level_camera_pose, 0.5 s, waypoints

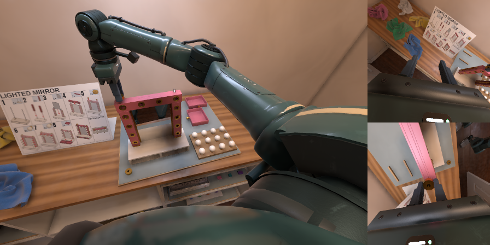R -228 286 434, 0 100 0, 16 0 -99, 25. L -470 119 115, -45 71 54, 77 0 64, 54. Base. Head -35 44. Camera 610, 0 70 72, 100 0 0
R443572359500600500516500401025 L383530279455571554577500564054 B500500500 E500500

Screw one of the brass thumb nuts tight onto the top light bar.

R443572359500600500415500447022
